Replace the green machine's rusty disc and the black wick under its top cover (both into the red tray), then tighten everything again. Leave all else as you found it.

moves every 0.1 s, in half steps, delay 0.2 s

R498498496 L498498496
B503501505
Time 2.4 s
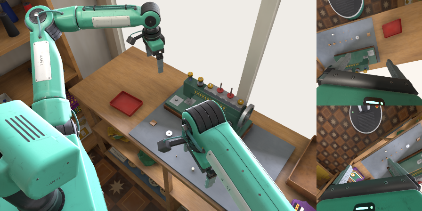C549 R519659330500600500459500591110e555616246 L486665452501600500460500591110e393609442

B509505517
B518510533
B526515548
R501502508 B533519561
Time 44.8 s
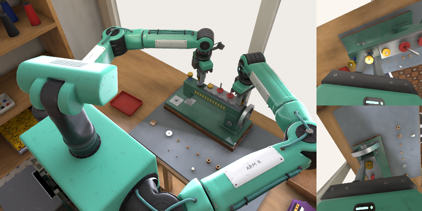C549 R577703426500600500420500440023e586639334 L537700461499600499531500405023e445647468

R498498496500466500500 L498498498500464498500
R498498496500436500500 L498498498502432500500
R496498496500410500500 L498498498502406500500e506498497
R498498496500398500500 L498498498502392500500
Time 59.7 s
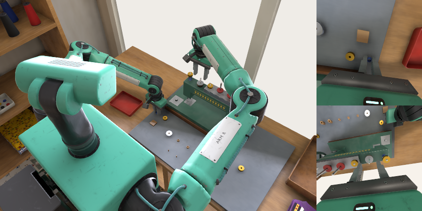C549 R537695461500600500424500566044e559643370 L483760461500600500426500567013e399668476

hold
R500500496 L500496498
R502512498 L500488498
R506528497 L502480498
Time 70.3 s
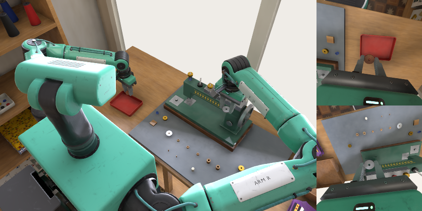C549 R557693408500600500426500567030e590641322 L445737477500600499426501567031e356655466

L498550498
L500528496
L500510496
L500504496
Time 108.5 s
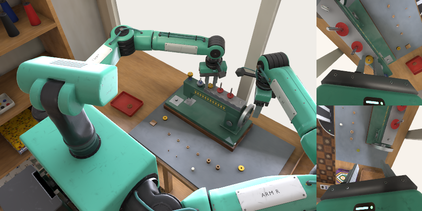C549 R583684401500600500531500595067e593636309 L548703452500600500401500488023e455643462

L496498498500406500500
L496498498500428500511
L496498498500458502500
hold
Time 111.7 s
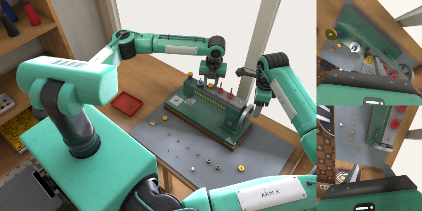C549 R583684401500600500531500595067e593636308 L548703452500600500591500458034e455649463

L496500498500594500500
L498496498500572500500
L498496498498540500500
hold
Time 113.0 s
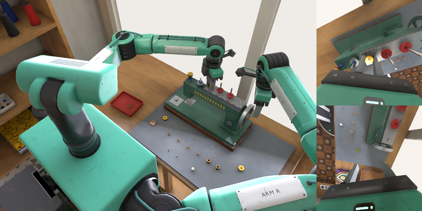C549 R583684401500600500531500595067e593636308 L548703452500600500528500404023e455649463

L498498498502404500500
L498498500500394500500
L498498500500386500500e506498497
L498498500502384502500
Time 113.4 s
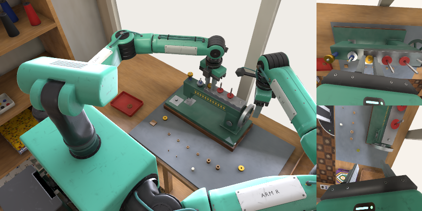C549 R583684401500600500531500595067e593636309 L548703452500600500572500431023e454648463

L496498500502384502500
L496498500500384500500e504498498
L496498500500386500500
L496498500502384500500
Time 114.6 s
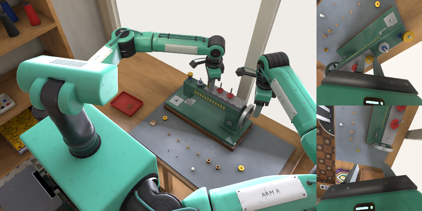C549 R583684401500600500531500595067e593636309 L548703452500600500486500599023e455646463

L496498498500384500500e505496495
L496498498500384500500
L496498498500384500500
L496498498502384500500e507494495
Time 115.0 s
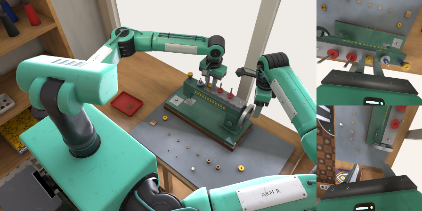C549 R583685401500600500531500595067e593636308 L548703452500600500418501557023e455645463

L496498498502384500500
L496498498500386500500
L496498498500384500500e509494495
L496498498500388500500
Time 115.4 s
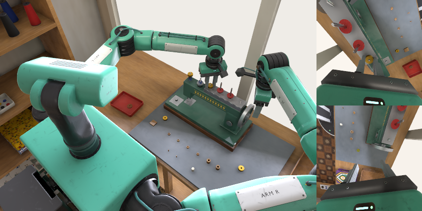C549 R583684401500600500531500595067e593636309 L548702452500600500403500478023e455643462

L498498498500406500500
L498498498500428500511
L498498498500458500500
hold
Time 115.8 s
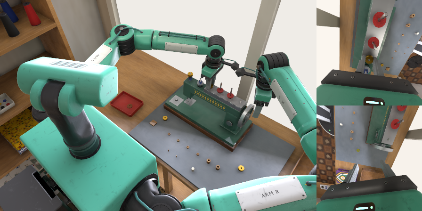C549 R583684401500600500531500595067e593636309 L548702452500600500442500419023e455642462

hold
L496498498500506500500
L496498500500534500500e506500497
L496498500500568500500
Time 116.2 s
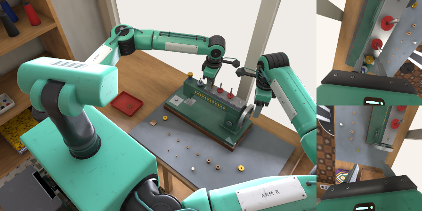C549 R583684401500600500531500595067e593636309 L548702452500600500451500413034e455642462

L498498498500594500500
L498500498500608500500e506512497
L498498500500614500500
L496498500498616500500e502510500
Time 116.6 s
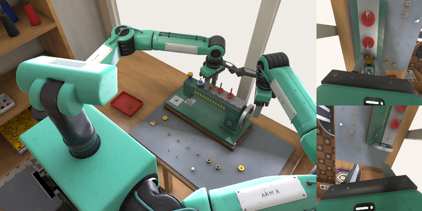C549 R583684401500600500532500595067e593636309 L548703452500600500415500447034e455643462

L496498498498616500500
L496498500500614500500e504506498
L496500498500616500500
L498496500500616500500
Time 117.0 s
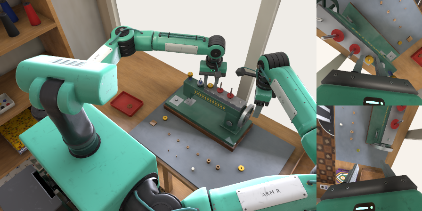C549 R583684401500600500532500595067e593636308 L548703452500600500404500527034e455644462

L498496498498614500500e506506497
L496500498498616500500
L496498498500616500500
L496500500500616500500e508506497
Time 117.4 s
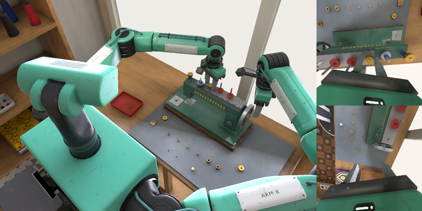C549 R583684401500600500531500595067e593636309 L548702452500600500464500593034e455645463

L498498500500614500500
L498498498500614500500
L498498498498616500500e504512498
L496498500498614500500
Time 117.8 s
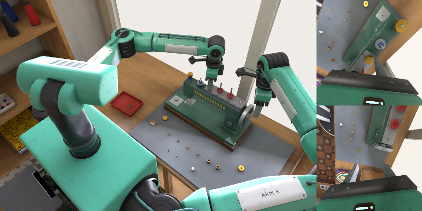C549 R583684401500600500531500595067e593636309 L548703452500600500535500594034e455646463

L496498500500616500500e506504497
L496498498500614500500
L498496498500616500500
L498498498498618500500e504508498
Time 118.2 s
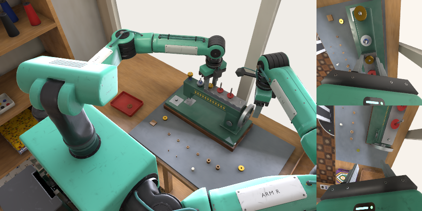C549 R583684401500600500531500595067e593636309 L548703452500600500592500539034e455648463

L498498500500616500500
L496498500500614498500e504500498
L496502498498614500500
L496496500498612500500
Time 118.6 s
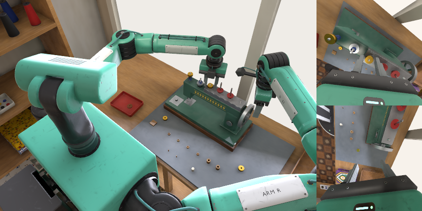C549 R583685401500600500532500595067e593636308 L548703452500600500586500448034e455648463

L498494498500596500500e506502497
L496500498500572500500
L498498498500540498500
hold
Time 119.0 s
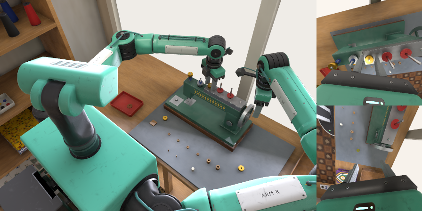C549 R583684401500600500531500595067e593636309 L548702452499600500534500406034e455648463

L496498500500502500500
L496498500500500500466
hold
hold
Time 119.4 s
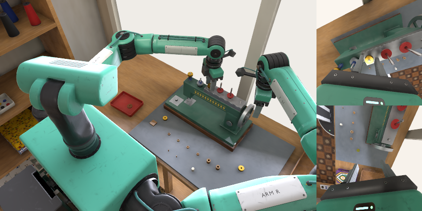C549 R583684401500600500532500595067e593636308 L548703452500600500528500404033e455649463

hold
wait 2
L498498498500466500500
L498498498500428500500e507498495
L498498498500402500500
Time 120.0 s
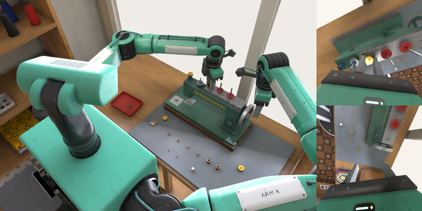C549 R583684401500600500531500595067e593636308 L548703452500600500530500405023e455649463

L498498498502392500500
L496498498502386500500e506494497
L496498500502384500500
L496498500502386500500
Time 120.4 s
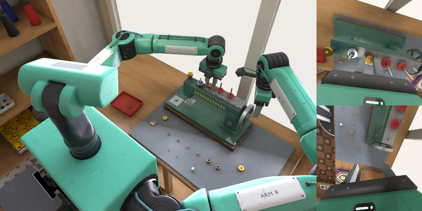C549 R583684401500600500531500595067e593637309 L548703452500600500585500447023e455649463

L496498500502384500500e506500497
L496498500500386500500
L496498498500384500500
L496498498502384500500e507494495
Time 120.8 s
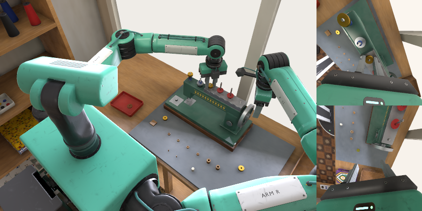C549 R583684401500600500532500595067e593636308 L548703452500600500596500526023e455648463

L496498498502386500500
L496498498500386500500
L496498498500384500500e506498497
L496498498500384500500
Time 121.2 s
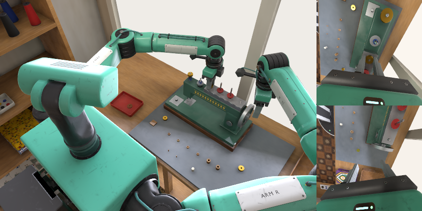C549 R583684401500600500531500595067e593637309 L548703452500600500537500593023e454647463

L496498498500384500500
L496498498500384500500e509494495
L496498498500384500500
L496498498502382500500
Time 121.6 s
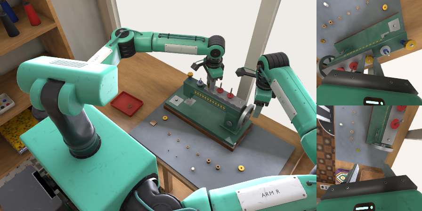C549 R583684401500600500532500595067e593636308 L548702452500600500467500594023e454646463

L496498498500386502500
L496498498500386500500e506496497
L496498498500384500500
L496498498502384500500
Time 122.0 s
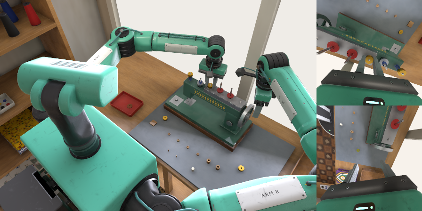C549 R583684401500600500531500595067e593636309 L548702452500600500408500539023e455645463

L496498498502384500500e507496495
L496498498500384500500
L496498498500388500500e507494495
L496498498500404500500
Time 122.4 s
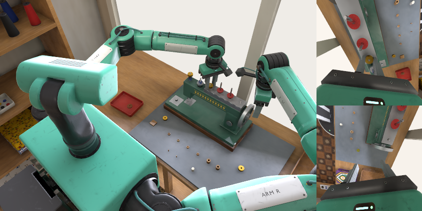C549 R583684401500600500532500595067e593636308 L548702452500600500409500458023e455643462

L496498498500430500500
L498498498500460500500
hold
hold
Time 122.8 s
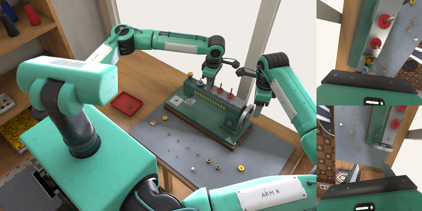C549 R583684401500600500531500595067e593636308 L548702452500600500450500414023e455642462

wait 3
L496498498500500500511
hold
hold
L498496500
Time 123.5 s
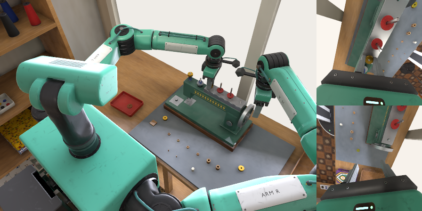C549 R583684401500600500531500595067e593636309 L548702452500600500452500412027e455642462

L498496500500518500500
L498498500500550500500e504504498
L496500498500582500500
L496498498500602500500e504504498
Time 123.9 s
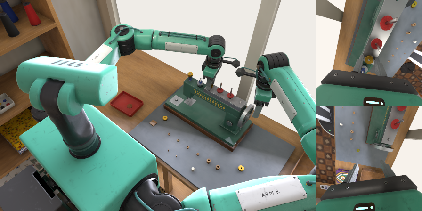C549 R583684401500600500532500595067e593636308 L548702452500600500448500414034e455642462

L496498498500612500500
L498498500500614500500
L498498500498616500500e506510497
L496498500498614500500
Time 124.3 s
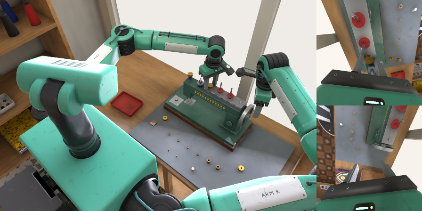C549 R583684401500600500532500595067e593636308 L548702452500600500403500476034e455643462

L496498498500614500500
L496498498500616500500e504512500
L498498498500616500500
L498498500500614500500e504506498
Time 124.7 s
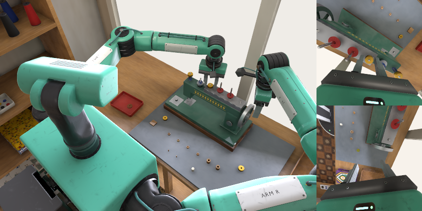C549 R583684401500600500531500595067e593636309 L548702452500600500411500545034e454644463

L498500498500616500500
L498498500500616500500e504508498
L496498498498614500500
L496498500500614500500e506504497
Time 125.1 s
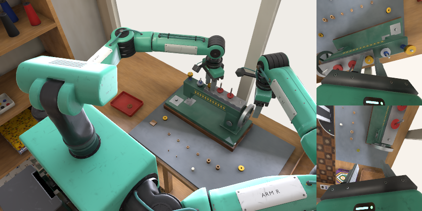C549 R583684401500600500532500595067e593636309 L548702452500600500484500599034e455646463

L496498500500616500500
L498498498500614500500
L496500498500616500500e508506497
L496498498500616500500
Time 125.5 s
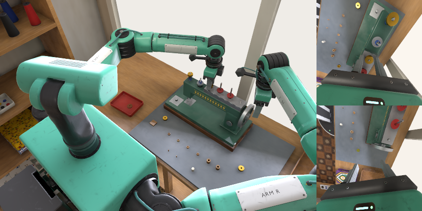C549 R583684401500600500531500595067e593636309 L548702452500600500553500585034e455646463

L496496500500616500500
L498498498498616500500e507504495
L498498498498616500500
L498498498500616500500
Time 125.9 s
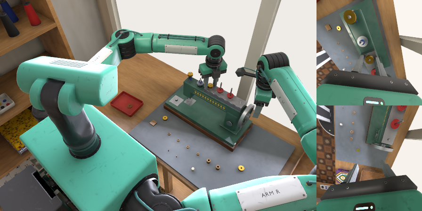C549 R583684401500600500531500595067e593636309 L548702452500600500598500518034e455648463

L496498500500616500500e504506500
L496500500500614500500
L496498500500602498500
L496502498498584500500
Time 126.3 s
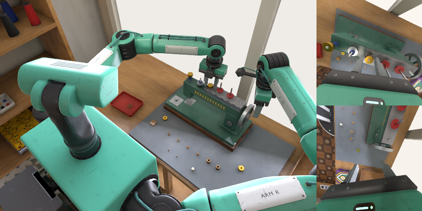C549 R583684401500600500531500595067e593636309 L548702452499600500580500440034e455648463

L498496500500556500500e505500495
L498498498500526500500
hold
hold
